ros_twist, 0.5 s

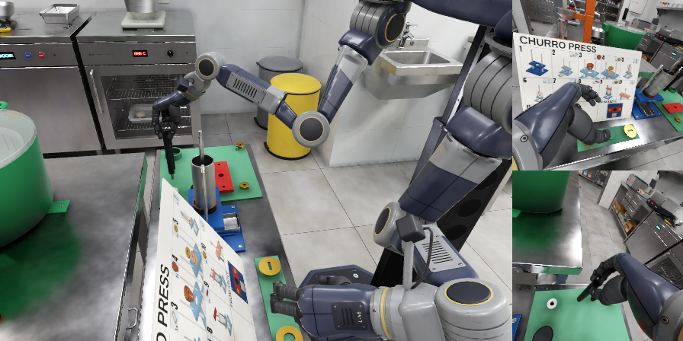R 618 -270 167, 13 16 -98, 90 -44 4, 9, tips 15 35 125, 25 59 126, 6 58 125, -10 40 61, -21 40 55. L 387 286 192, 7 -74 -67, -100 -9 0, 59, tips 15 -9 124, 23 -84 125, 6 -84 125, -10 -41 66, -21 -39 60. Base. Camera 532 580 643, -17 -79 -59, -98 18 4

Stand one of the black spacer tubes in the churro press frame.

right_twist: {linear: {x: -0.001, y: 0.001, z: 0.047}, angular: {x: 0.00, y: 0.00, z: 0.00}}
right_gripper: {position: 0.000}
right_thumb: {thumb_x: 0.000, thumb_y: 0.000, thumb_z: 0.000}
right_index: {index_x: 0.000, index_y: 0.000, index_z: 0.000}
right_middle: {middle_x: 0.000, middle_y: 0.000, middle_z: 0.000}
right_ring: {ring_x: 0.000, ring_y: 0.002, ring_z: -0.006}
right_little: {little_x: -0.001, little_y: 0.004, little_z: -0.008}
left_twist: {linear: {x: 0.000, y: 0.000, z: 0.000}, angular: {x: 0.00, y: 0.00, z: 0.00}}
left_gripper: {position: 0.059}
left_thumb: {thumb_x: 0.000, thumb_y: 0.000, thumb_z: 0.000}
left_index: {index_x: 0.000, index_y: 0.000, index_z: 0.000}
left_middle: {middle_x: 0.000, middle_y: 0.000, middle_z: 0.000}
left_ring: {ring_x: 0.000, ring_y: 0.000, ring_z: 0.000}
left_little: {little_x: 0.000, little_y: 0.000, little_z: 0.000}
cmd_vel: {linear: {x: 0.000, y: 0.000}, angular: {z: 0.000}}
